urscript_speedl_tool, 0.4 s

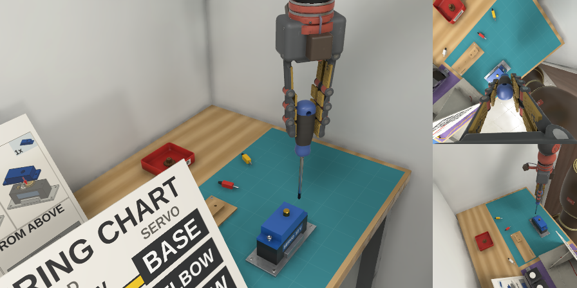R 126 376 627, 0 100 -1, 98 0 20, 31. Camera 613, -3 55 84, 100 5 0

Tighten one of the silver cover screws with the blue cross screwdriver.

speedl(in_tool([-0.014, -0.022, 0.016, 0.00, 0.00, -0.55]), a=5)
rq_move(213)
